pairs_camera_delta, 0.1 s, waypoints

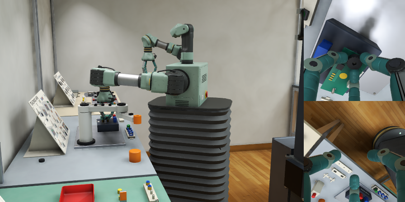R -27 -202 2336, 0 98 17, 43 15 -89, 49, tips 0 -33 147, 28 16 146, -28 16 147. L -275 90 1917, 1 98 18, -32 17 -93, 24, tips 0 19 147, 18 -10 146, -17 -10 147. Base. Camera 522, -1 -98 -18

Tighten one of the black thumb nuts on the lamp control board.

R: position x=+0 y=+0 z=-1 rotation rx=+0.2 ry=-0.4 rz=-0.2 grip=-1 thumb thumb_x=+0 thumb_y=+1 thumb_z=+0 index index_x=+1 index_y=+1 index_z=+0 middle middle_x=+1 middle_y=-1 middle_z=+0 | L: position x=+0 y=+0 z=+0 rotation rx=+0.0 ry=-1.0 rz=-0.2 grip=-17 thumb thumb_x=+0 thumb_y=-7 thumb_z=-3 index index_x=-5 index_y=+4 index_z=-2 middle middle_x=+7 middle_y=+4 middle_z=-3 | base forward=+0 left=+0 turn_left=-0.1
